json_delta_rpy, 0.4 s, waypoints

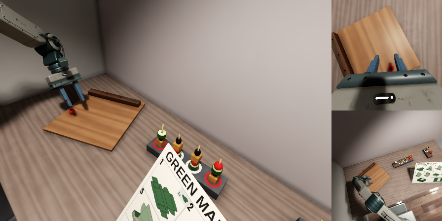R 587 184 95, 4 -50 -87, -100 -8 0, 43. Base. Camera 363 -480 547, 61 51 -61, 68 -72 8

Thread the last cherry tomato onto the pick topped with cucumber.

{"arm": {"position": {"x": -13.0, "y": 35.7, "z": -17.6}, "rotation": {"roll": 0.1, "pitch": 0.1, "yaw": 0.0}}}
